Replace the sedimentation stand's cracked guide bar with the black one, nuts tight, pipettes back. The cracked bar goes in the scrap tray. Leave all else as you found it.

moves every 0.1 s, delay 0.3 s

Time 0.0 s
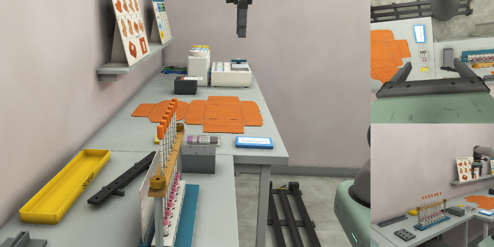C517 R537520526500600500490500400110e609480473

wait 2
R500501500e501496499
Re502491499
Re502487499
Re502484498
Re502482498
Re502481499
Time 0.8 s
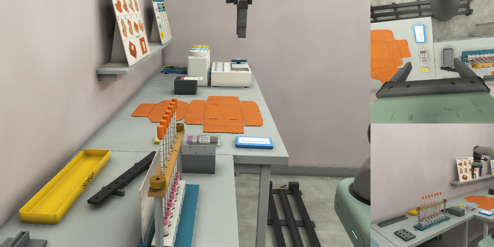C517 R537521526500600500490500400110e609477473

Re502480499
Re501480499
Re501482499
R500500500e501484500
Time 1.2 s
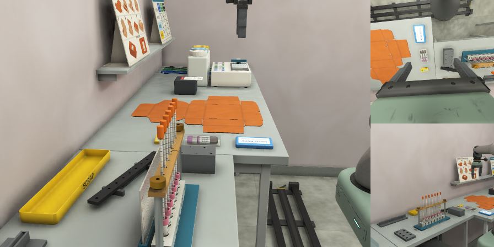C517 R537521526500600500490500400110e610468472

Re500487500
R500499500e500490500
Re500494500
hold
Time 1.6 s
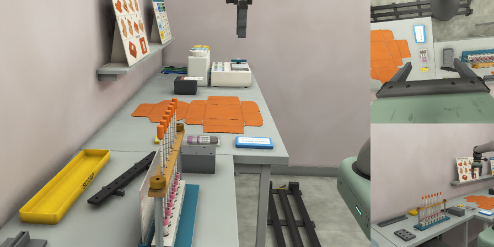C517 R537521526500600500490500400110e610461472

hold
R497501497500497500475
R493503493500493500500
R486508486500486500500
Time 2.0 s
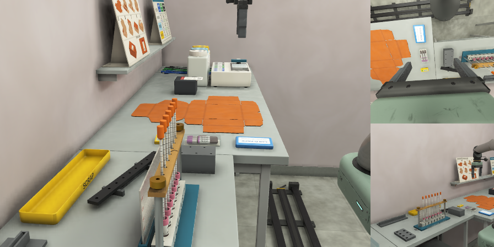C517 R537521526500600500490500400110e610460472

R479511481500479500500
R472515474500472500500
R468518469500467500500
R465519466500465500500
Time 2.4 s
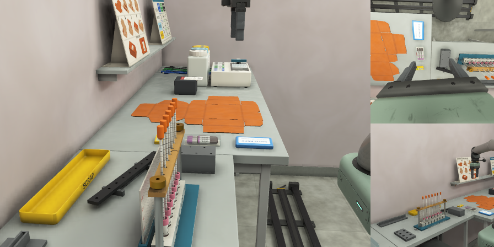C517 R531524520500600500511500401085e608460473

R464519465500463500500
R463520465500463501500
R464520466500463501500
R465520466500464500500
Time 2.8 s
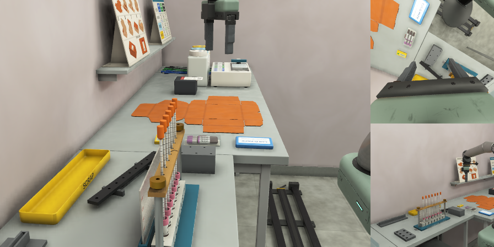C517 R516532506501600500560500420085e600462474

R466519467500465500500
R470516472500470500500
R477512478500477500500
R484508485499484501500
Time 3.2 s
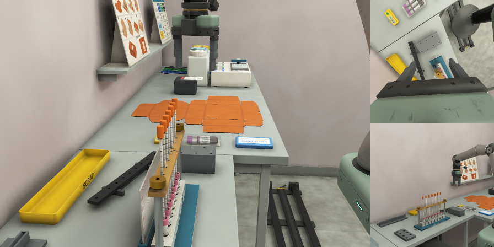C517 R501541491500600500593500464085e588465476

R491505491499490501500
R496502497
hold
hold
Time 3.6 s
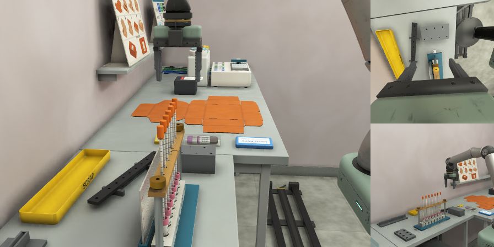C517 R493545483500600500600500490085e581468477

R500500500500500500500
R500500499500500500460
R500502495500500500460
R501504489500500500460
R501507479500500500481
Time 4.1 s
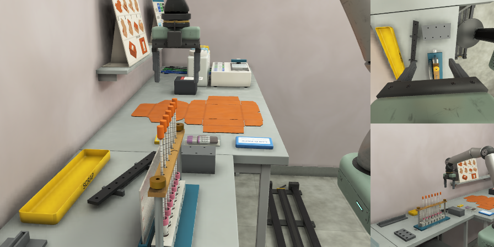C517 R493545483500600500600500491085e581468477

R501510470
R501513465
R501513463
R501511465500501500500
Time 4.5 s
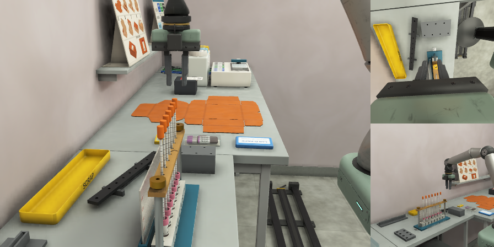C517 R493547476500600500600500491026e581468474

R500508468
R499504472
R498501477
R499500484
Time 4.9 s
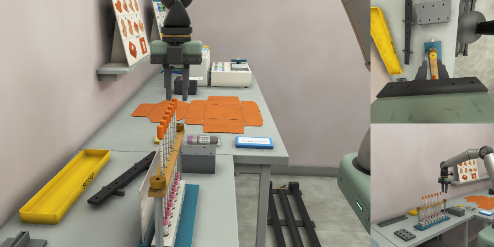C517 R493553461500600500600500490026e579469470

R499500491
R499500496
R500500499
hold
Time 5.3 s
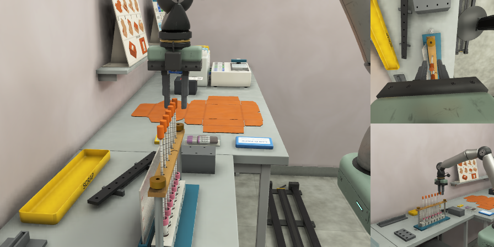C517 R493553452500600500600500490026e578469468

hold
R500500500500500500484
hold
hold
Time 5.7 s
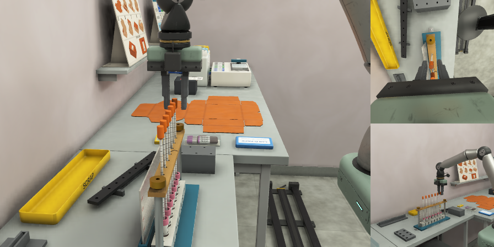C517 R493553451500600500600500490026e578469468

hold
R500499500
R500495500
R500488500
R500477500
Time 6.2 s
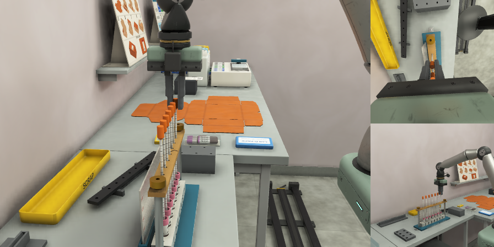C517 R493553451500600500600500490011e578469468

R500466500
R500459500
R500457500
R500456500
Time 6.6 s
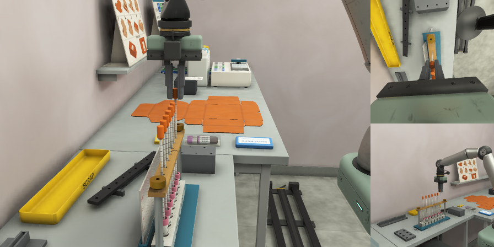C517 R493543451500600500600500490011e580468468

R500456501
R500459507
R501465517
R503478532
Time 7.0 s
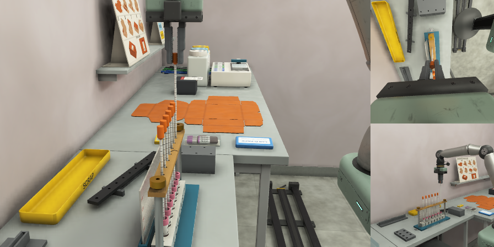C517 R493524452500600500600500490011e582467467

R504493544
R503505549
R502514548
R499523544
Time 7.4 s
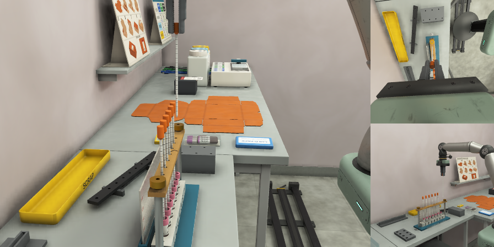C517 R494514464500600500600500490011e583467470

R497531542
R496535540
R496536540
R496535538
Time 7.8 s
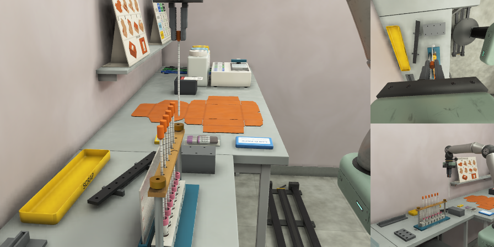C517 R494523484500600500600500490011e584467476

R497535535
R498531526
R498525516
R499517508
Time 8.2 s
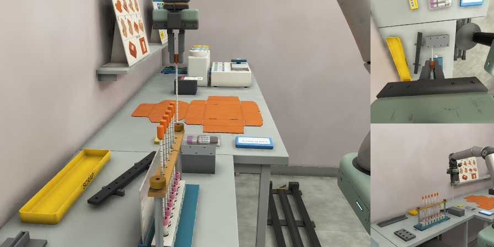C517 R492539501500600500600500490011e580470482

R500510502
R500504500
hold
hold
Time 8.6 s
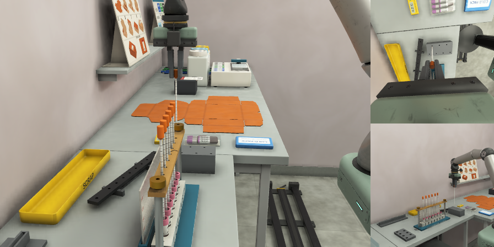C517 R492547506500600500600500490011e578472484

hold
R500500500
R500502501
R500507501
R500514500
R500523500
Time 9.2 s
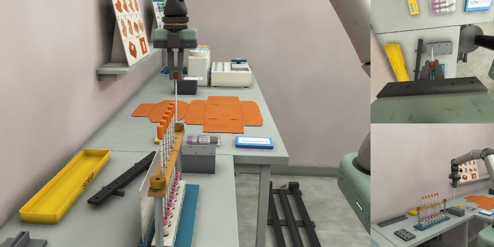C517 R492548506500600500600500490011e578472484

R500529500
R500525500
R500517500
R500508500
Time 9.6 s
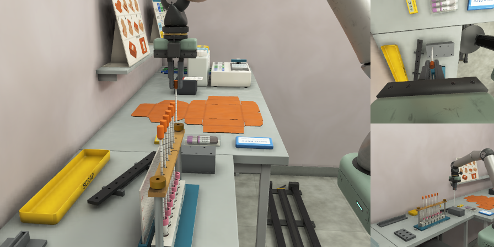C517 R491557506500600500600500490011e576473485

hold
hold
R500499500500500500515
hold
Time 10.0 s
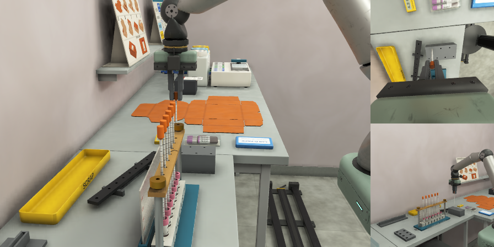C517 R491562506500600500600500490011e575474486

hold
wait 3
R500500499
R500498494
R499494487
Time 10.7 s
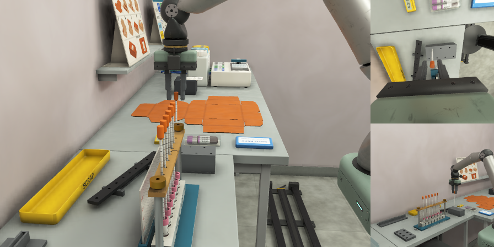C517 R491562506500600500600500490026e575474486

R499491475
R499489465
R500491457
R501493453
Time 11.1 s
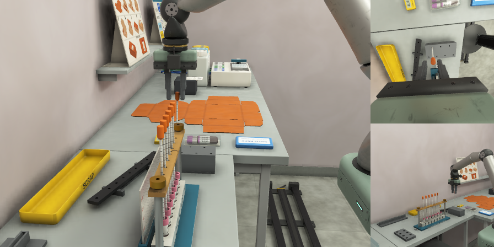C517 R491560502500600500600500490026e576472483

R502494451
R502495451
R502495452
R502496452
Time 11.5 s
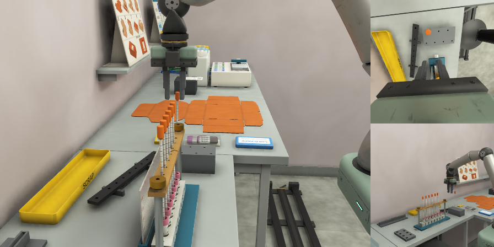C517 R491556482500600500600500490026e578470476

R502496453
R501496456
R499498463
R498500469
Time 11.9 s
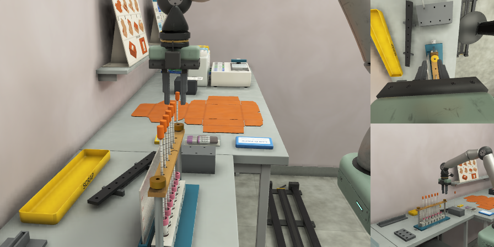C517 R492554461500600500600500490026e578469470

R498500479
R499499487
hold
R500500498
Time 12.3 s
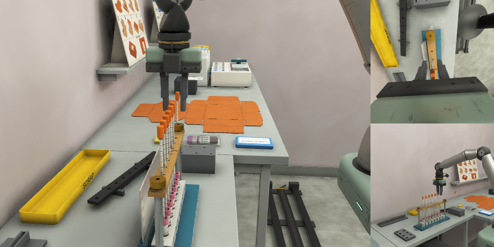C517 R492553445500600500600500490026e577470466

hold
hold
R500500501500500500484
hold
hold
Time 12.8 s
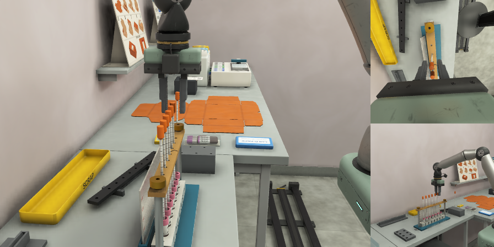C517 R492553443500600500600500490026e576470465

R500500500500500500497
hold
R500495500
R500488500
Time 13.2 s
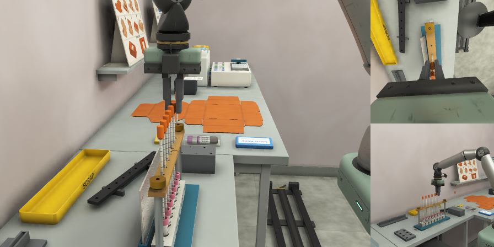C517 R492553443500600500600500490011e576470465

R500476500
R500467500
R500460500
R500456500
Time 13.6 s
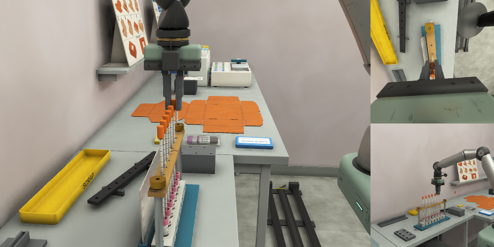C517 R492549443500600500600500490011e578469465

R500455499
R500456501
R500459507
R501465516
